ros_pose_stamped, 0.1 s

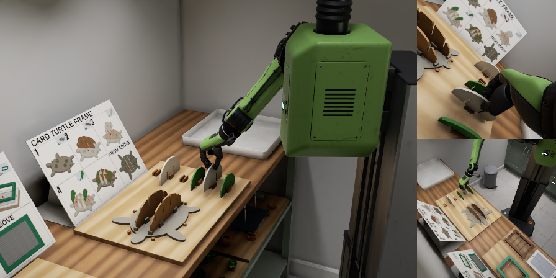R 278 -581 98, -8 -16 -98, 91 -42 0, 1, tips 15 38 124, 24 54 125, 7 53 125, -10 41 58. Base. Camera 272 973 872, 1 -92 -40, -100 -1 0
pose: {position: {x: 0.2781, y: -0.5806, z: 0.0977}, orientation: {x: 0.838, y: 0.539, z: -0.075, w: 0.046}}
gripper: {position: 0.0006}
thumb: {thumb_x: 0.0149, thumb_y: 0.0380, thumb_z: 0.1239}
index: {index_x: 0.0238, index_y: 0.0539, index_z: 0.1249}
middle: {middle_x: 0.0066, middle_y: 0.0534, middle_z: 0.1253}
ring: {ring_x: -0.0100, ring_y: 0.0410, ring_z: 0.0584}
base: {forward: 0.0000, left: 0.0000, turn_left: 0.000}

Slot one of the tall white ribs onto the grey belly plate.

pose: {position: {x: 0.2775, y: -0.5801, z: 0.1075}, orientation: {x: 0.838, y: 0.538, z: -0.075, w: 0.047}}
gripper: {position: 0.0000}
thumb: {thumb_x: 0.0159, thumb_y: 0.0487, thumb_z: 0.1201}
index: {index_x: 0.0223, index_y: 0.0502, index_z: 0.1240}
middle: {middle_x: 0.0059, middle_y: 0.0471, middle_z: 0.1224}
ring: {ring_x: -0.0100, ring_y: 0.0420, ring_z: 0.0564}
